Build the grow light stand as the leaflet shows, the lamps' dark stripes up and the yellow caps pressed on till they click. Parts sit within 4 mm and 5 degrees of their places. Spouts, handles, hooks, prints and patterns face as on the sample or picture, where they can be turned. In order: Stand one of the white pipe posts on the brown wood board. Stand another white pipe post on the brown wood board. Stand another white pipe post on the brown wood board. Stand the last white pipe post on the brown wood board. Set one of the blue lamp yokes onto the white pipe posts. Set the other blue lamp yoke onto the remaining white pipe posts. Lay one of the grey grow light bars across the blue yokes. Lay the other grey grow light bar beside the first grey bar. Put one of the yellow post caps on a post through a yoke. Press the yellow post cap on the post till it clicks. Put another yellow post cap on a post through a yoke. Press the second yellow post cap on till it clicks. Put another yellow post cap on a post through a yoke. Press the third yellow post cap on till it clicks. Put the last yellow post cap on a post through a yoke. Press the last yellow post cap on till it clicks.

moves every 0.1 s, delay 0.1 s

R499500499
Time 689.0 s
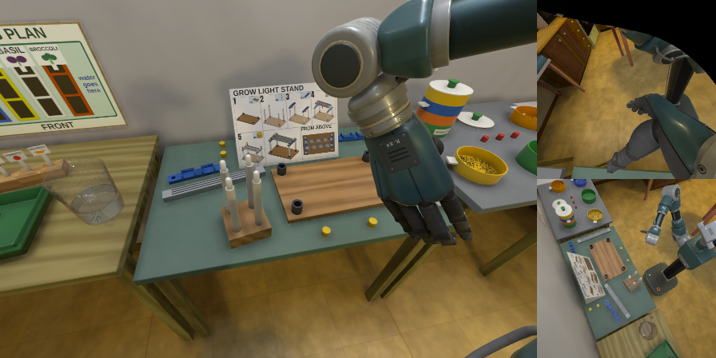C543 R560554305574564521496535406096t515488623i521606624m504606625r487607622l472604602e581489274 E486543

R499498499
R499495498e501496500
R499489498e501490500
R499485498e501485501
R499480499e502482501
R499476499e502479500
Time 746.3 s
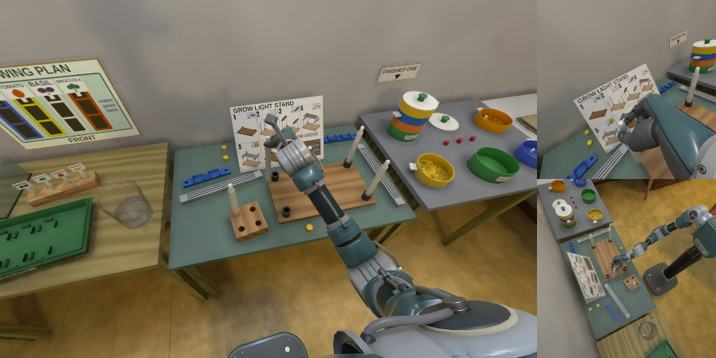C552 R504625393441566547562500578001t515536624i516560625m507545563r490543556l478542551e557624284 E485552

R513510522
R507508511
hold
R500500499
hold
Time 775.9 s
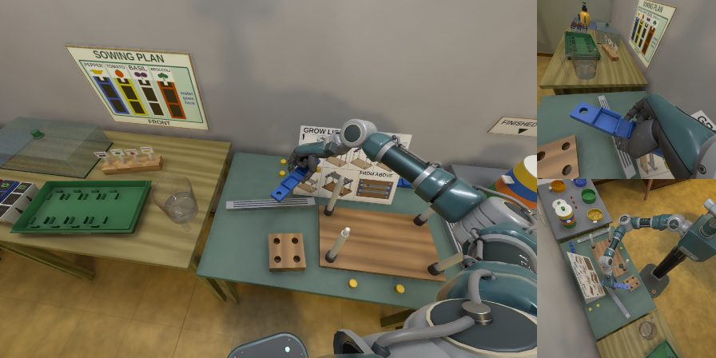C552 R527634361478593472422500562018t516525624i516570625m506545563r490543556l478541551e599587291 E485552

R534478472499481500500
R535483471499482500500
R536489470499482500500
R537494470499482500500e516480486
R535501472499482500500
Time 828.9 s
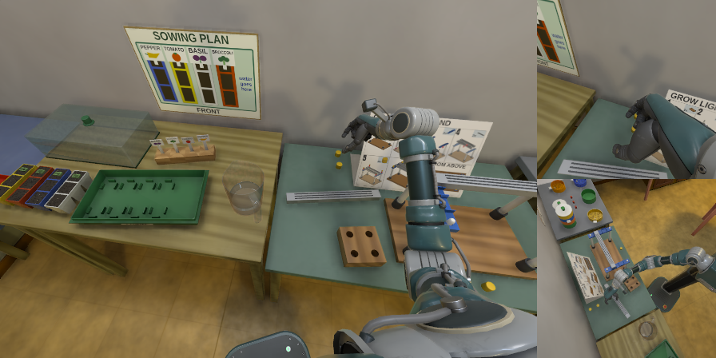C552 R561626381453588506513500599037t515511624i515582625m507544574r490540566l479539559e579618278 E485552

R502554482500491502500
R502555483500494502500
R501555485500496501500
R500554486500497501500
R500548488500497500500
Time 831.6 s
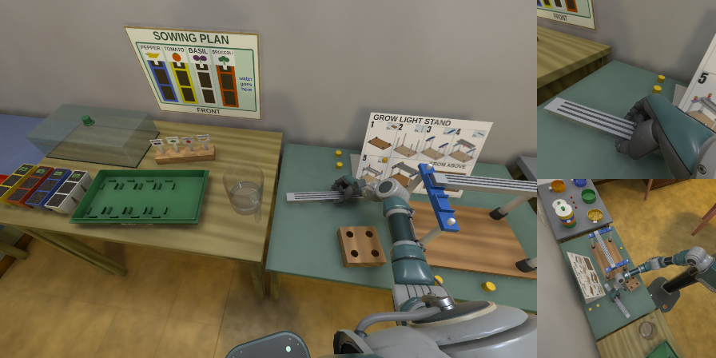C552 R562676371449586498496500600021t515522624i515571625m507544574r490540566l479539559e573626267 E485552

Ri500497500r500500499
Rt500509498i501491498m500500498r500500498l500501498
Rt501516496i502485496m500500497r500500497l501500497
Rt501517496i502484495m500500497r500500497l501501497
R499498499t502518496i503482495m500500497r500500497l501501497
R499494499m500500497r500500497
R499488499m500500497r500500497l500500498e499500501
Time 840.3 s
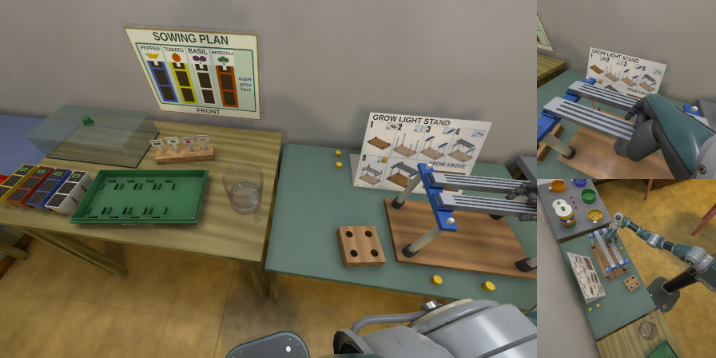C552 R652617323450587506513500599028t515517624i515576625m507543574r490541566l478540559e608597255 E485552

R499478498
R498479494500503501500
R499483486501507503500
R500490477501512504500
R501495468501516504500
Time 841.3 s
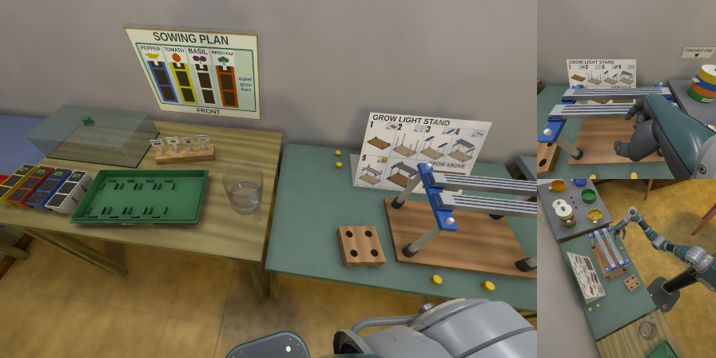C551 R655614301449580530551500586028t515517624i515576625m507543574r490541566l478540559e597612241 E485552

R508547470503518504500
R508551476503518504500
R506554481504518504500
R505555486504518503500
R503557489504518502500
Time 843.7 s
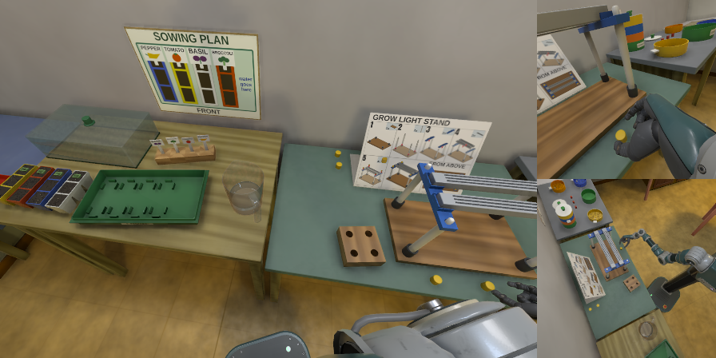C551 R661670289473566570593500537025t515519624i515574626m507543574r490541566l478540559e571630243 E485552

R497516507i501497500
R498515503t500508498i501492498m500500499r500500498l501500499
R498512501t500501500i500498500m499500501r500499500l500499500
R499506500i500502500
Rl500500501
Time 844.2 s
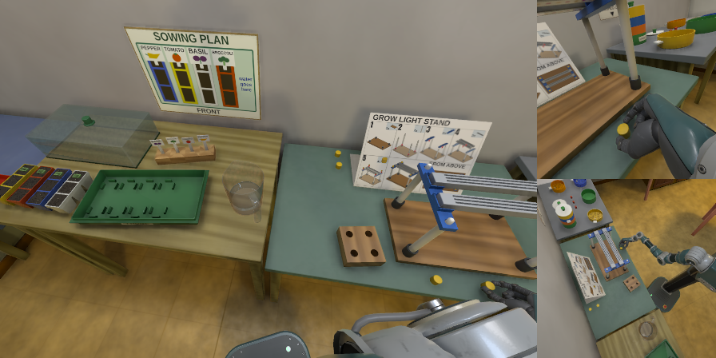C551 R661678291473566570593500537015t515525624i515567625m506543574r490540566l479539559e572629244 E485552

hold
Rt500502500i499498500
Rt500506500i499496500
R499500500
Rt500505500i500495500
Rt500504500i500495500
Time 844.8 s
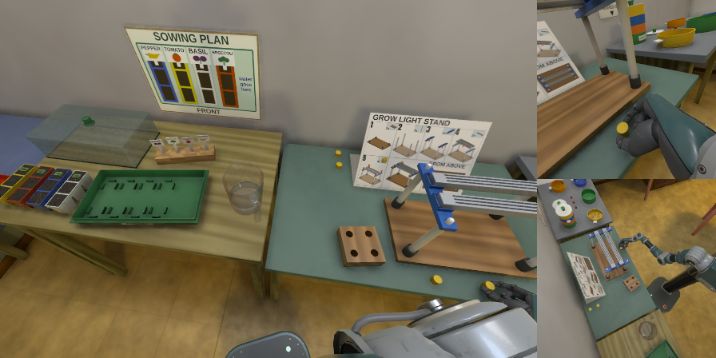C551 R661678291473566570593500537012t515528624i515567625m506543574r490540566l479539560e572629244 E485552

Rt500504500i500495500
Rt500504499i500496499m500500499
Rt501511497i502489497m500500497r500501498l500500498
Rt501517494i503483494r500500497l501500497
Rt501518494i503483494m500500497r500500497
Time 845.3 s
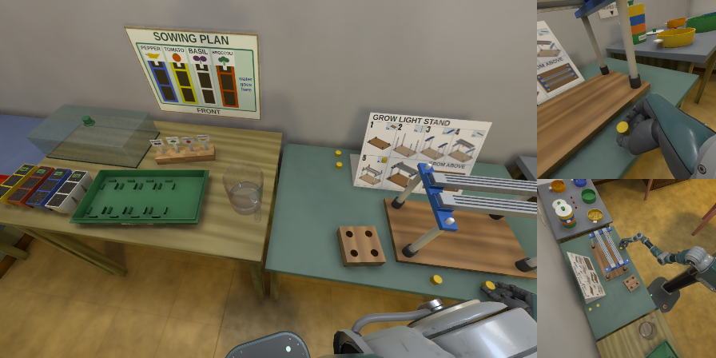C551 R661678291473566570593500537009t515530624i515564625m506543573r490540565l478539559e572629244 E485552

R498498500t502519494i503481494m500500497r500500497l501501497
R498494500m500500497r500500497
R499489500m500500497r500500497l500500498
R499483500m500500497r500500497l500500498
R499478500e499501502
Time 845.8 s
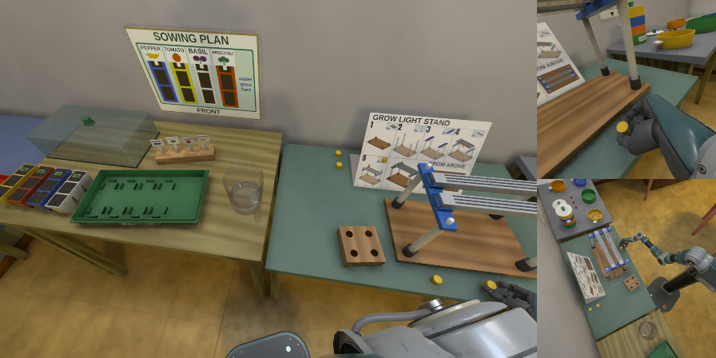C551 R661675291473566570593500537008t515531624i516564625m506543568r490540561l479540555e571630244 E485552

R499478500m500500497r500501497l500501498
R499480501
R499488501m500500497l500501498
R499495500m500501498r499501499
hold
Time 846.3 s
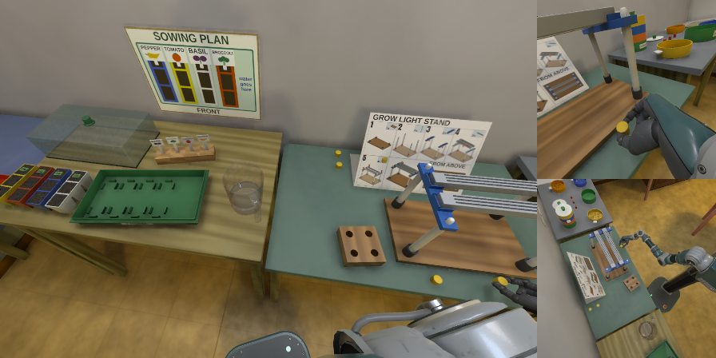C551 R661667291473567569593500537008t515531624i516564625m506544564r490541557l478541552e570630244 E485552

hold
R503491500m500501499r500501499
R508481499
R515470498
R518463498
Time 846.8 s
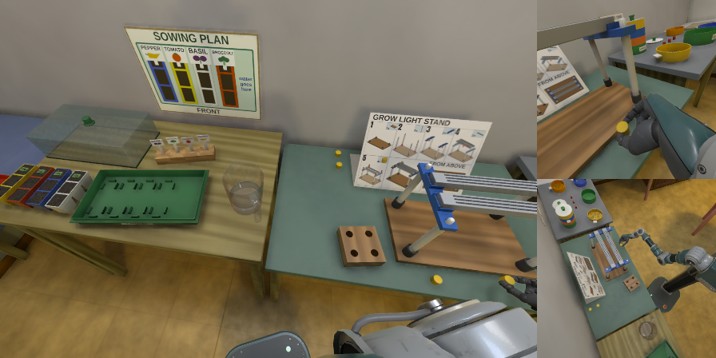C551 R664660291473566570593500537009t515531624i516564625m506545562r490542556l478541551e573629243 E485552

R520457498501501500500
R521456497
R521455497500501500500
R521455497500502500500
R521455498e526482502
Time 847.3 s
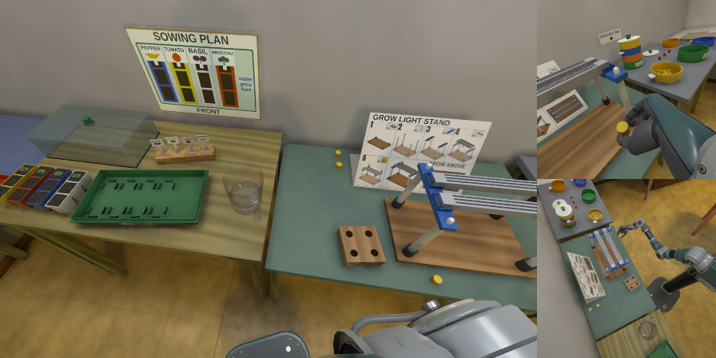C551 R675638289474566570594500535009t515531624i516564625m506545562r490542556l478541551e584622241 E485552

R521456499501502500500
R522457501501504500500
R523459503500505500500
R523462508500506500500
R523468513501507500500
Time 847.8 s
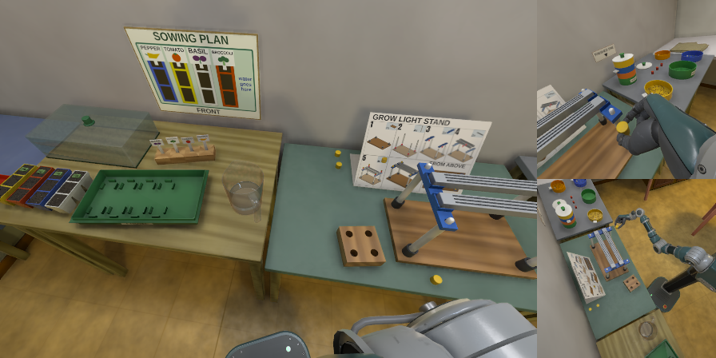C551 R688617290479566572596500528009t515531624i516564625m506545562r490542556l478541551e596612243 E485552

R517480516501507500500
R509492515501506500500
R503499509
hold
hold
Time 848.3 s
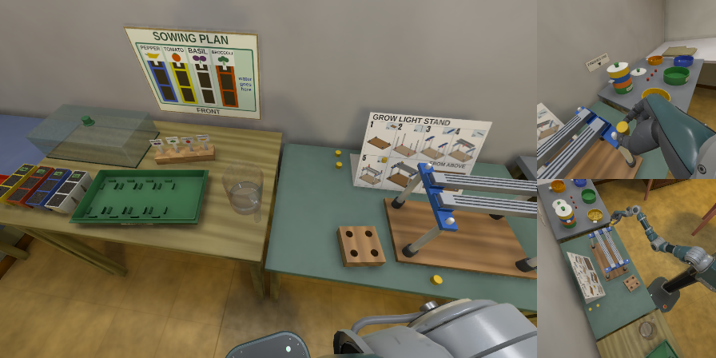C551 R693612295484564575598500521009t515531624i516564626m506545562r490542556l478541551e599609246 E485552

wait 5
R498500501
hold
hold
R498499500
hold
R497500504499500500500t503519494r500501499
R496502510
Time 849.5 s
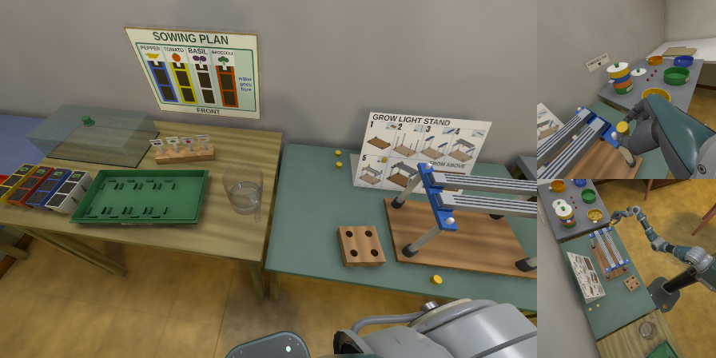C551 R693612295484564575598500521009t515531624i516564626m506545562r490542556l478541551e599610246 E485552

R494504516499500499500
R493506519498500499500
R494506516
R496507509
R497508503
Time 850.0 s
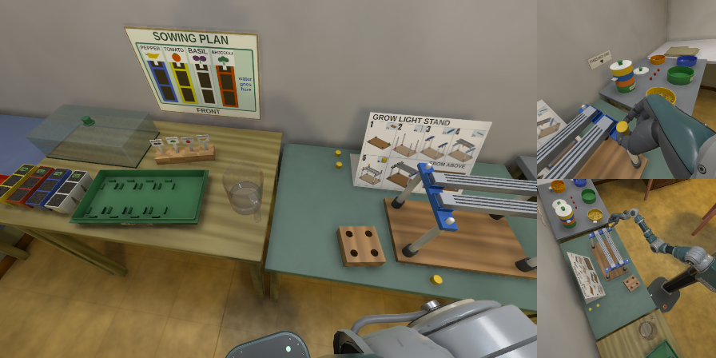C552 R691615303485567573598500520009t517531624i516564626m506545562r490543556l478541551e597611249 E485552

R498509501
R499508500
R499508500
R498506500
hold
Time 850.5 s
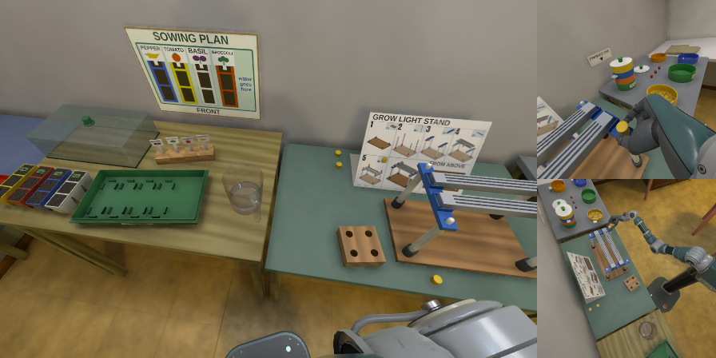C551 R691620303485567573598500521009t517531624i516564626m506545562r490543556l478541551e596613249 E485552

hold
hold
Rt501509497i501491497
R499500500t500499500i500499500
Ri500501500
Rt500499500i500502500
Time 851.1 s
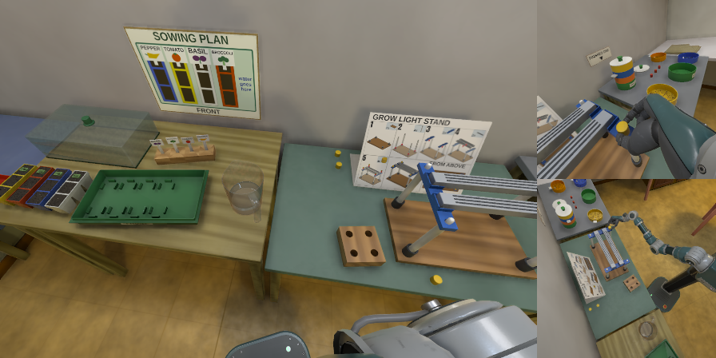C551 R691620303485566573598500521011t517529625i516565626m506545562r490543556l478541551e596613249 E485552

Rt500499500i500502500
Rt500498500i500502500
Rt499494500i500505500m500499504r500499504l500500502
Rt499495500i500503500m500498507l500499503
Rm500499508r500498507l501498506
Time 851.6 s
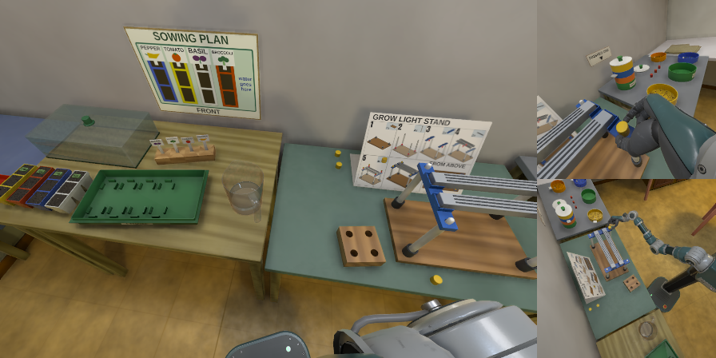C551 R691620303485567573598500521018t516524625i516570626m506544566r490542559l478541553e596613249 E485552

Rt499499500m500500507
Ri499500500m500500502r500500504l500500503
Rm500500502r500500502l500500502
Rm500500502r500500502l500500502
R498498500
R498495500m500500502r500500502
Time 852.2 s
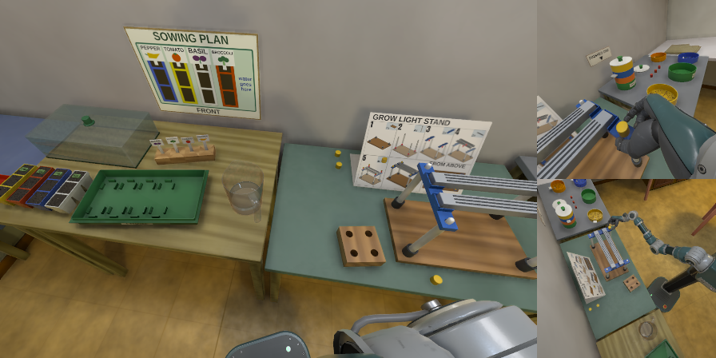C551 R691620303485566573598500521019t515523625i515570626m506543573r490541565l478539559e596613249 E485552

R498490500500501500500
R499487500
R499487500
R499490500
Rr500499500
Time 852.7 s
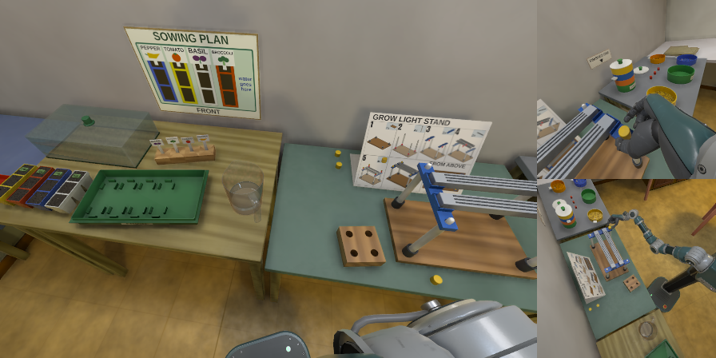C551 R691615303485567573598500520019t515523625i515570626m506543574r490541566l478539559e597612249 E485552

hold
hold
Rt500506500i500494500
hold
Ri500493500
Rt500505500i501493500
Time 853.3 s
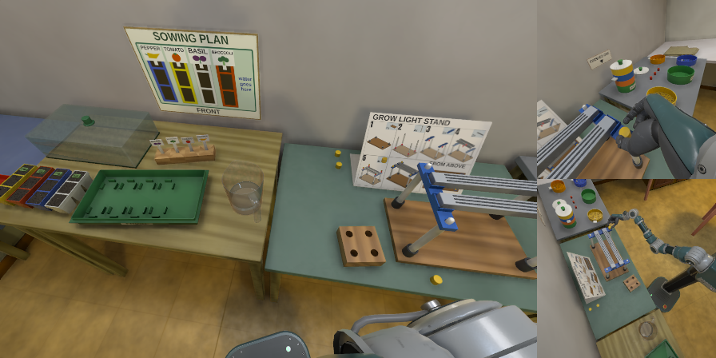C551 R691615303485567573598500520011t515529625i515565626m506543574r490540566l478539559e597612249 E485552

Rt500504500i501493500
Rt500504500i501493500
Rt500505500i501493500
Rt500505500i501493500
Rt500505500i501494499
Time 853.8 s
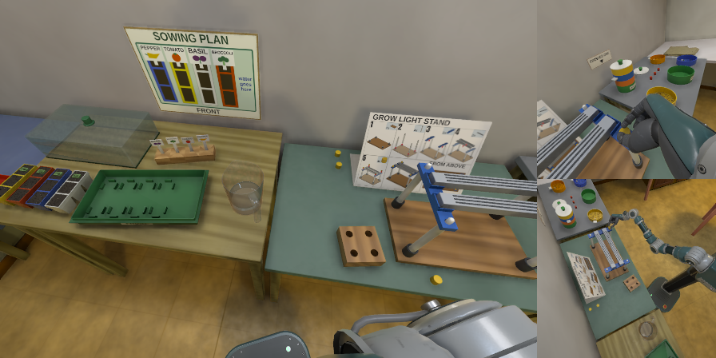C551 R691615303485567573598500520000t515535625i517555626m506543574r490540566l478539559e597612249 E485552

Rt499505500i500496499
R498501500t500505500
R498505500t500506499
R499509500t500505498i500497499m500500499r500500499
R499512500t500504498i501496499m500500498r500501498l501500499
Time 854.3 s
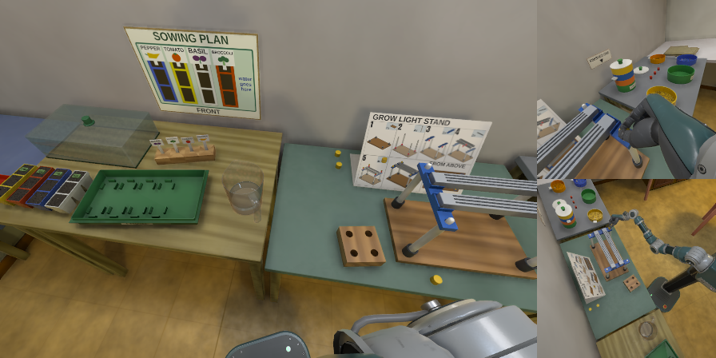C551 R691616303486566574598500520000t515539625i517551625m506543574r490540566l478539559e597612249 E485552

R499517500499500501500t501511496i503486495m500500497r500500497l500500498
R499522500t501518493i503480491m500500497r500500497l501500497
R500525500t500520492i502480490m500500497r500500497
R499528500m500500497r500500497l501501498
R498531501m500500497r500500497l500500498
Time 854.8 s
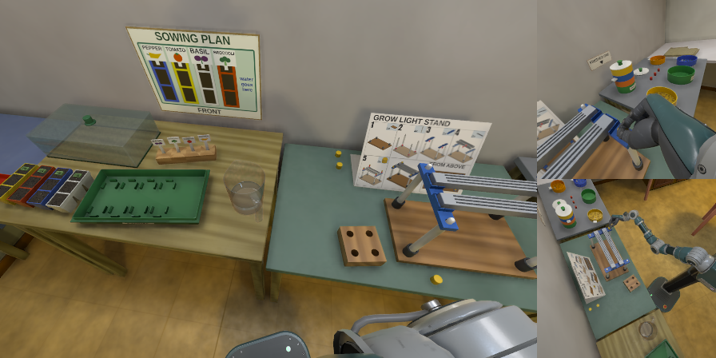C551 R694617304487565575598497519000t518538625i519548625m506543570r490540562l479540556e599612250 E485552

Rm500500497r500500497l500500498
hold
Rm500500497r500501497l500501498
hold
R497526501
R496516502m500501498r499501499l500501498
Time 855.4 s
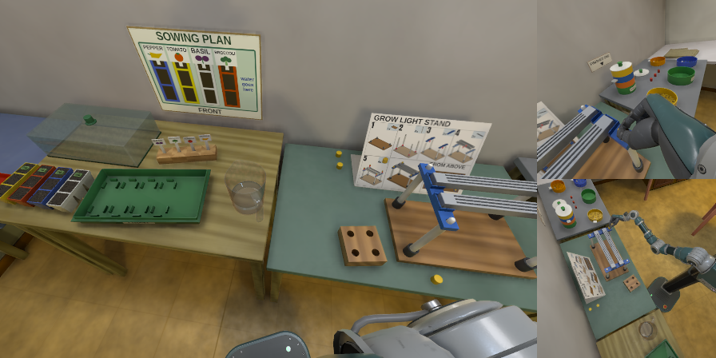C551 R694617304487564576598497519000t518538625i519548625m506543565r490541558l479541553e600612251 E485552

R496503502t499517493i501484492m500501499l500500499
R495488502t498503498i499501499m500500503r500500503l500500502
R488478500498498501500t498486500i498522502m500501507r500499504l500499504
R474472496500496499500t499479500i497525501m500501508r500499508l501498507
R461484492500494499500i497524501m500500506
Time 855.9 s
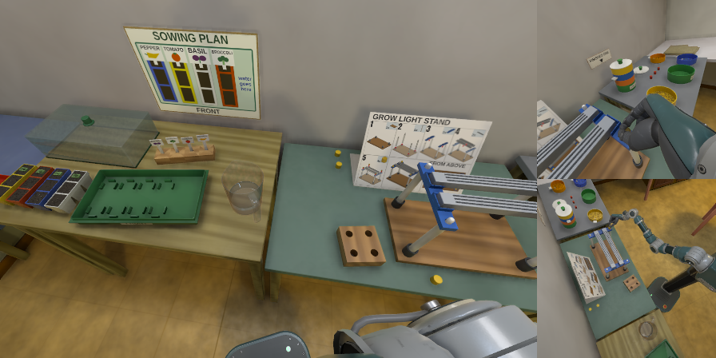C552 R689612303484567573598501521004t516532624i517558626m506544569r490541560l478540555e596612248 E485552

R453501491500491500500m500499504
R453518491500490501500r500500502
R455530492500489501500l500500501
R458537493500489500500
R460541493500489500500e468519494
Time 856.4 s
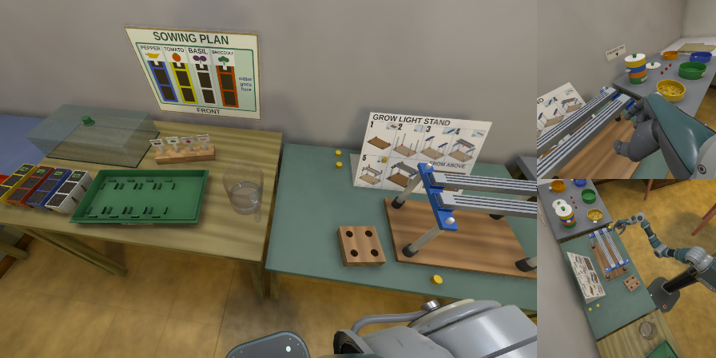C551 R667618299473567569593501536028t515517624i515576626m506544574r490540566l479539559e582624242 E485552

R462543494500490500500
R464544494500491500500
R465544495500491500500
R466544494500491501500
R466545494500491501500
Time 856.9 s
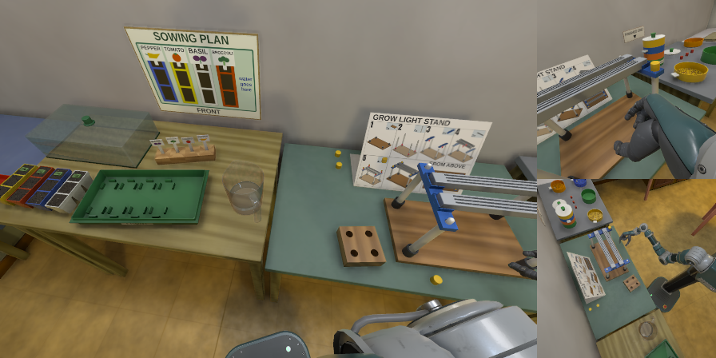C551 R648640296462567564586500551028t515517624i515576626m506544574r490540566l479539560e566632239 E485552

R466545494500491500500
R467544495500491500500e478506497
R468543496500491500500e481505499
R473537497500493500500
R481528499500495500500
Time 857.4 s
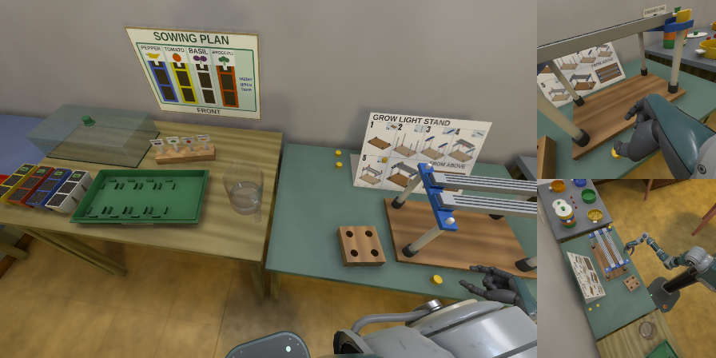C551 R631663293452566557577500564028t515517624i515576626m506544574r490540566l479539560e554635236 E485552

R489516499
R495507500
hold
hold
hold
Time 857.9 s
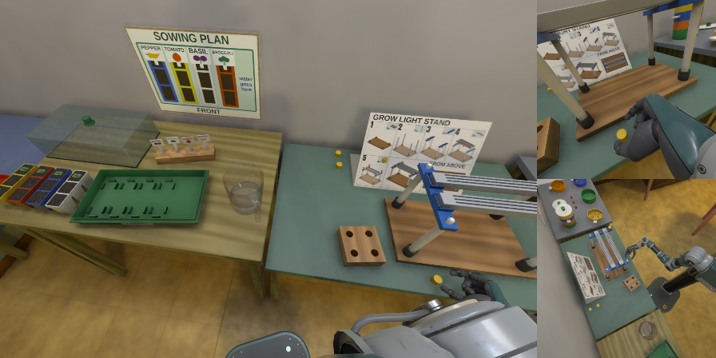C551 R627669293450566556575500566028t515517624i515576626m506544574r490540566l479539560e553635236 E485552

hold
hold
hold
R500500500
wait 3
R496506503t500505500i500494499
R494513506
R494517507t499505500i500495500
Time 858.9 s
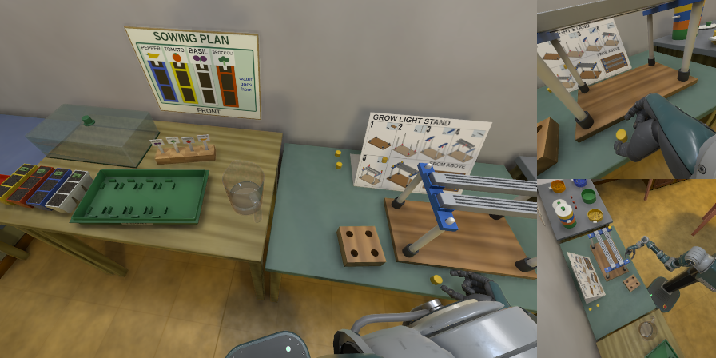C551 R626670294450566556575500566025t515519624i515573625m506544574r490540566l479539560e552635237 E485552

R496516505500500499500t500502500i501498500
R497515502t500508499i501492499m500500498r500500498l500500498
R498512500t500501500i500498500m500500501r500501500l501500500
R499507500t500506499i500493499m500500499r500500499l500500499
Rt500497501i499504501m500500501r500500501l500500501
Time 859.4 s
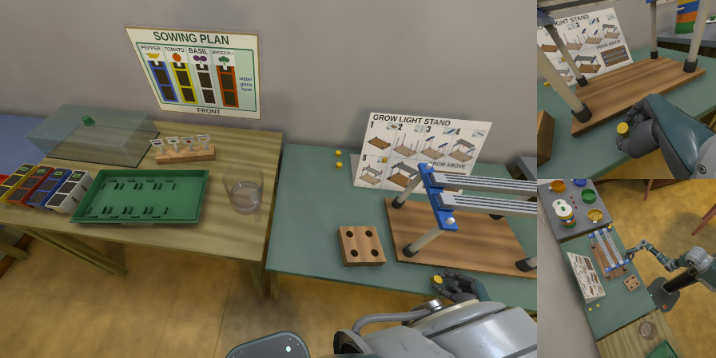C551 R625678295451567556575500566015t515526624i516567625m506544574r490540565l479539559e552635238 E485552

hold
Rt500500501i500500501
Rt500506500i500494500
hold
Rt500506500i500493500
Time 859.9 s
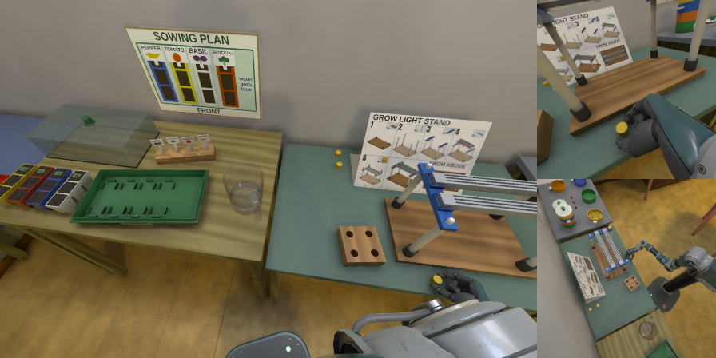C551 R625678296451567556575500566012t515528625i515565626m506544574r490540566l478539560e552635238 E485552

Rt500504499i500495499
Rt501511497i502488496m500500498r500500498l501500498
Rt501518494i503482493m500500497r500500497
Rt502520493i503482493m500500497l501501497
R499499500t502520494i503482494m500500497r500500497
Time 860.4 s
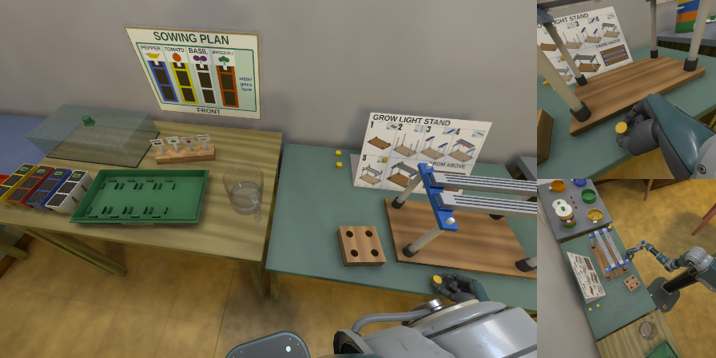C551 R625678295451567556575500566009t515529624i515562625m507544571r490540564l479539558e552635238 E485552

R499495500m500500497r500500497l501500497
R499489500m500500497r500500497l500500498
R499482500m500500497r500500497l500500498
R499478500i503481493m500500497r500500497l500500498
R499478500
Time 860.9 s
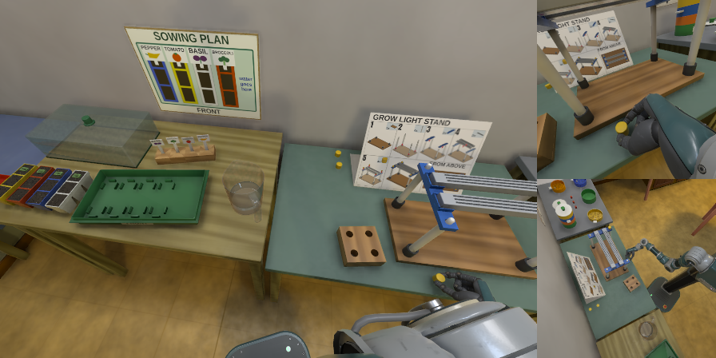C551 R625672295451567556575500566009t515530624i515563625m507544567r490540559l479540554e551635237 E485552

R499481501m500500497r500501498l500501498e502499502
R499488501e502500503
Re503500503
Rm500501498r499501499l500501499
hold
R499498500
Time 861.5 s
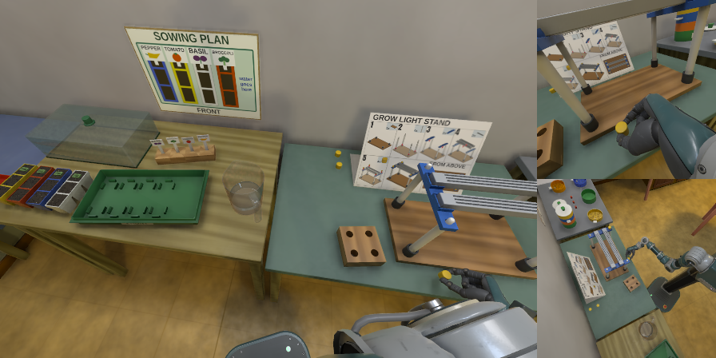C551 R625667296451567556575500566009t515530624i515563625m507545563r490541557l478541552e551635237 E485552

R499490501r500501499
R499479502
R499466503
R498456504
R497451504501501500500
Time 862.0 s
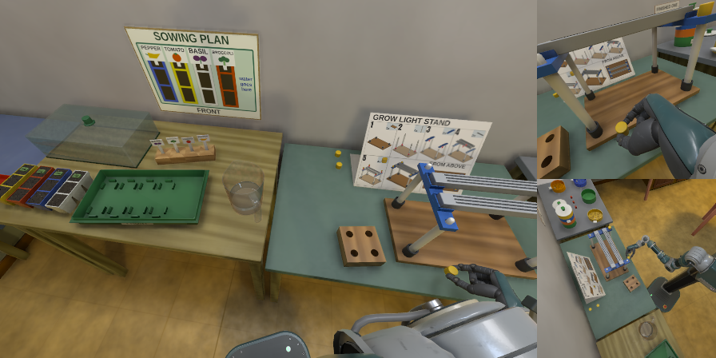C551 R625654297451567556575500566009t515530624i515563625m507545563r490542556l478541551e552635236 E485552

R497449504501502500500e507499504
R495449504500503500500
R493450505500503501500
R490451506500504501500
R488451508501505500500
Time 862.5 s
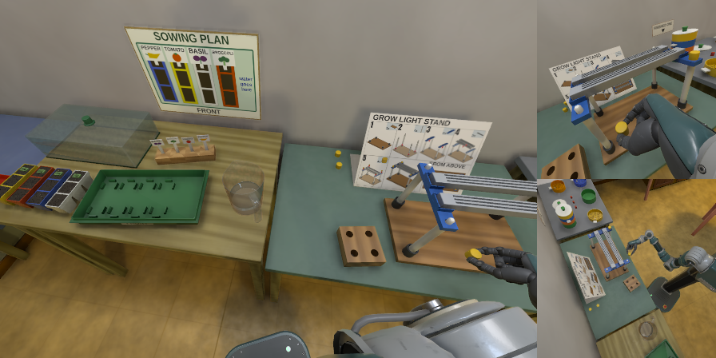C551 R623629299454567558579500562009t515530624i515563625m507545563r490542556l478541551e555635238 E485552

R484455512501506500500e504500513
R481462516500507500500
R483475517500506500500
R487488515500504500500
R492497509
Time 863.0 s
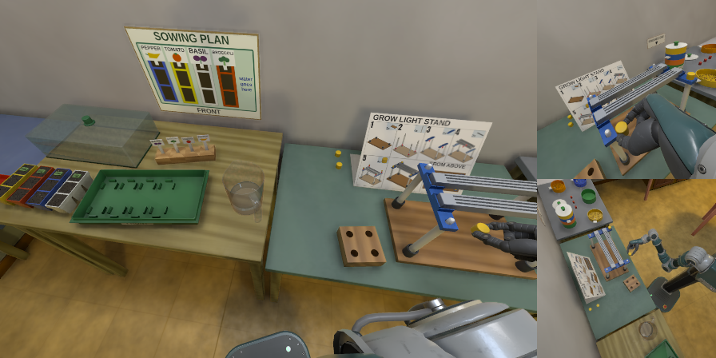C552 R616613306461567563585500553009t515530624i515563625m507545563r490542556l478541551e555635243 E485552

hold
hold
hold
hold
R495502506
R491504512501500500500
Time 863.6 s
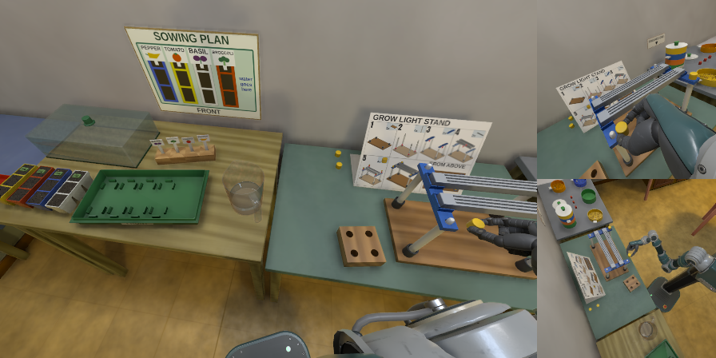C551 R615613308461567563585500553009t515530624i515563625m507545563r490542556l478541551e553635244 E485552

R488505516
R489506515501501499500
R492506511
R495508505
R498508501
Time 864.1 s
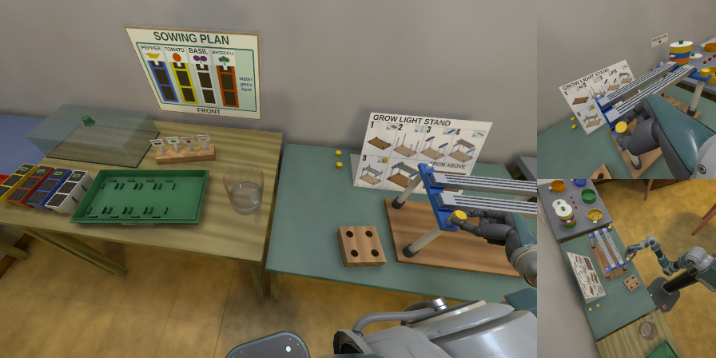C552 R611616314462566564585499552009t515530624i515563625m507545563r490542556l478541551e548636246 E485552

R499509499
R500509499
R500508499
R499505499
hold
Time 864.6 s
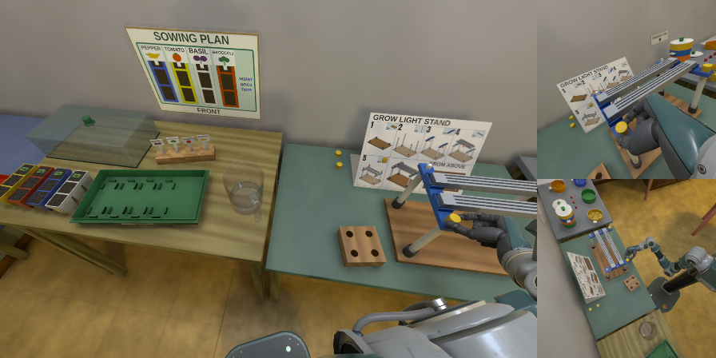C552 R611620314462566564585499552009t515530624i515563625m507545563r490542556l478541551e545637245 E485552

hold
R499500500t500515496i502486496
Rt500505499i501495499
Rt500499500i500501500
Rt500499500i500501500
Rt500498500i500502500
Rt500498500i500502500
Rt500495500i500505500m500500502r500499501l500499501
Rm500499506r500497503l500499504
Rm500498507r500499506l500499503
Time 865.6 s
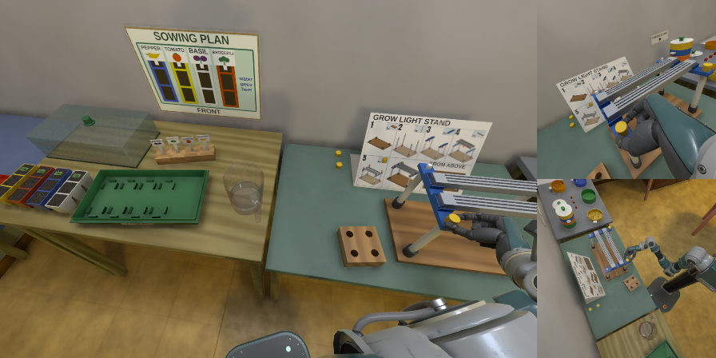C552 R611621314462566564585499552017t516525625i515568626m507545564r490541557l478541552e545637245 E485552

Rm500499507r500499505l501499506
Rm500500502
Rt499500500m499500502r500500502l501499504
Rm499500502r500500502
Rr500500502
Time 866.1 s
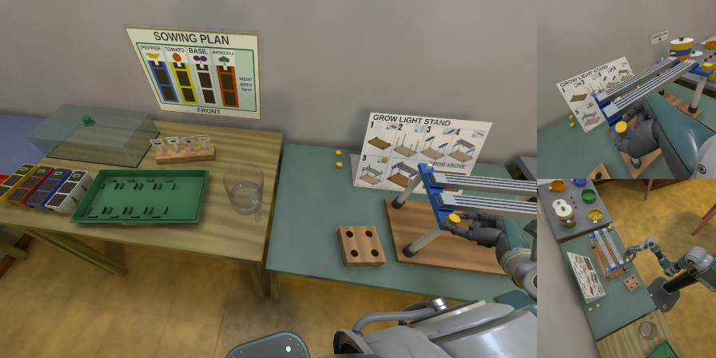C552 R611621314462566564585499552019t515523625i515570626m506543572r490540564l479539559e545637245 E485552

Rm500500502r500500502
R499499499m500500502r500500502
R499497499
R498493500
R498489500499500500500
R497487501
R497488500
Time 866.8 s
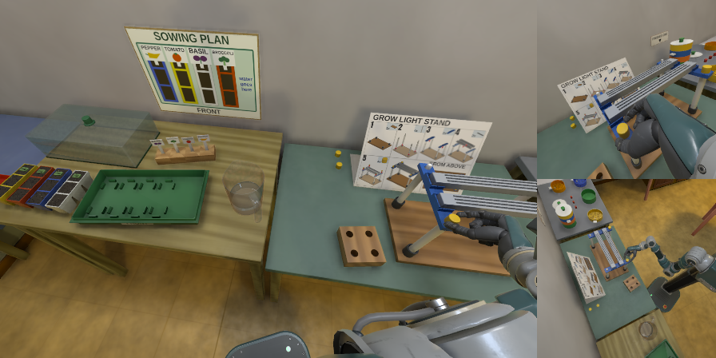C552 R610618314462567564585499552019t515523625i515570626m506543574r490540566l479539559e547636246 E485552

R498493500500500501500
hold
R499499500
Rt500504500i500496500
Rt500506500i500494500
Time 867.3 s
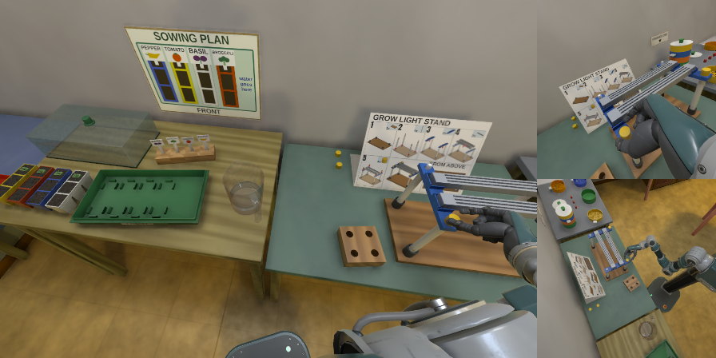C552 R610615315461567564585500552019t515523625i515570626m506543574r490540566l479539559e548636246 E485552

Rt500506500i500493500
Rt500506500i500493500
Rt500505500i500493500
Rt500505500i501493500
Rt500505500i501493500
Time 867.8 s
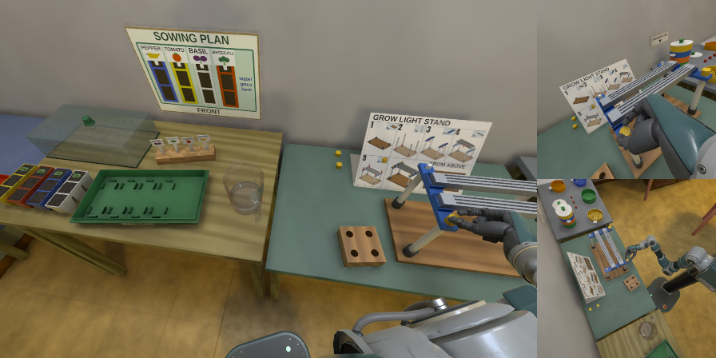C552 R610615315461567564585500552005t515532625i515560626m506543574r490540566l479539559e548636246 E485552

Rt500505500i501493500
Rt500506499i501494499
Rt500506500
R499500499t500505500
R499504499t500505500i500499500e497500503
